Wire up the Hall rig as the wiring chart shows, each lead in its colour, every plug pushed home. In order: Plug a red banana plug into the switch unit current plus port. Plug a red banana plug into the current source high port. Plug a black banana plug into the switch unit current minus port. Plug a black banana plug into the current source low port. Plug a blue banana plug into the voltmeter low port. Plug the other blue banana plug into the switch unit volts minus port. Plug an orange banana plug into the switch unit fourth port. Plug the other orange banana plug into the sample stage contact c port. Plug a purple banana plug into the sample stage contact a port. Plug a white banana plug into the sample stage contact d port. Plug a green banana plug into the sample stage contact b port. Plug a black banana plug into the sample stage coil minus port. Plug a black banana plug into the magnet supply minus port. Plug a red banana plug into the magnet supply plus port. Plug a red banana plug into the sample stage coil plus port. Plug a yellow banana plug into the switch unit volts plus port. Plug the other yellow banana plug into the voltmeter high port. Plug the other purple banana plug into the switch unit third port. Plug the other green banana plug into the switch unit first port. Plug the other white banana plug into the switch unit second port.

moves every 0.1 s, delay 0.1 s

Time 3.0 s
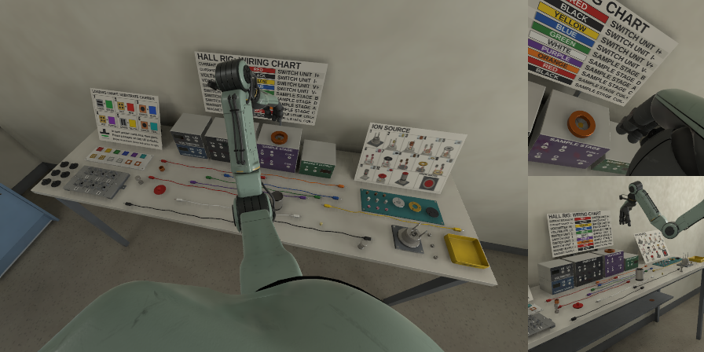C551 R495622405500600500560500580115t519487648i527625649m505626650r484626645e492628321 E537552

hold
B500500499
B500500495
B500500490
B500500485
B500500481
B500500477
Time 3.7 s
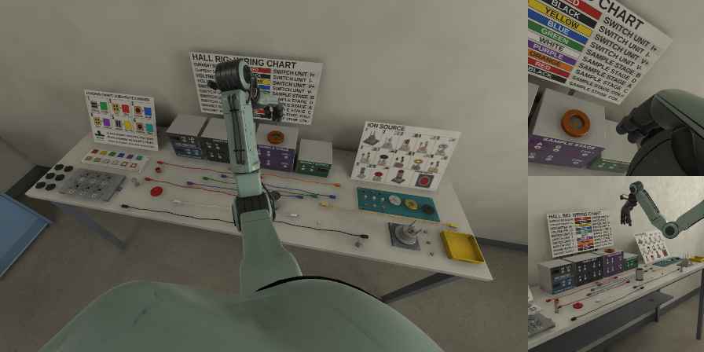C551 R495622405500600500560500580115t519487648i527625649m505626650r484626645e492628321 E537552

R501500500 B500500472
B500500468
B500500464
B500500460
R501500499 B500500455
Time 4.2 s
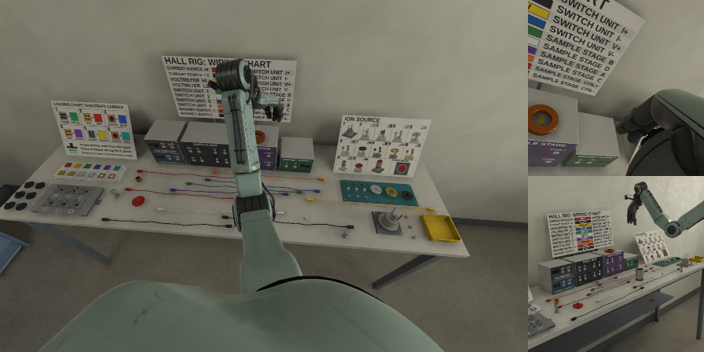C551 R496622405500600500560500580115t519487648i527625649m505626650r484626645e493628321 E537552

B500500452
R501500500 B500500449
R501499500 B500500446
B500500443
B500500440
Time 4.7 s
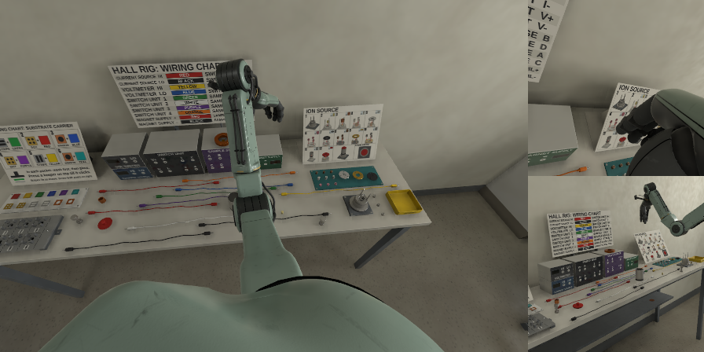C551 R496622405500600500560500580115t519487648i527625649m505626650r484626645e492628321 E537552

B500500438
B500500436
B500500434
B500500432
R501500500 B500500431
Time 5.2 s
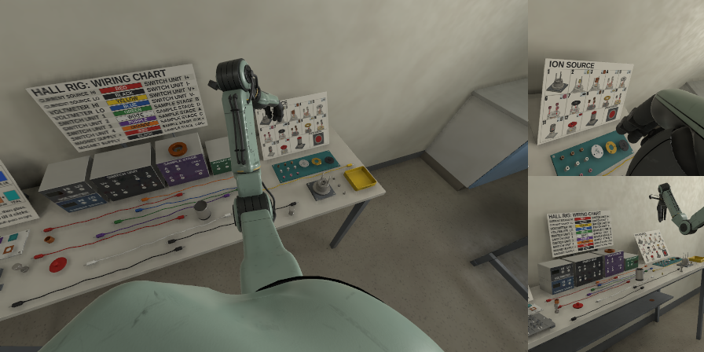C551 R496622405500600500560500580115t519487648i527625649m505626650r484626645e492628321 E537552

B500500430
B500500430
B500500430
B500500429
B500500429
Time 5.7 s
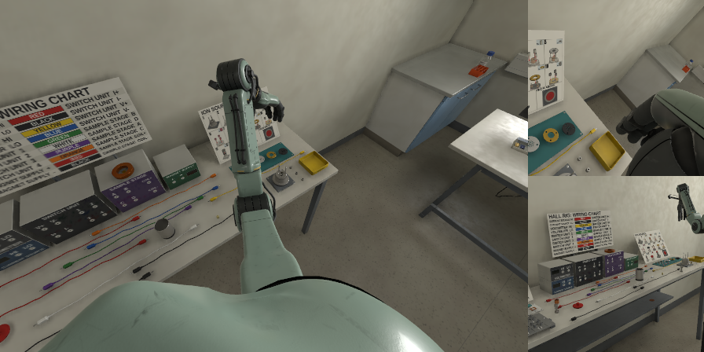C552 R496622405500600500560500580115t519487648i527625649m505626650r484626645e492628321 E537552

B500500431
B500500432
B500500433
B500500434
B500500436
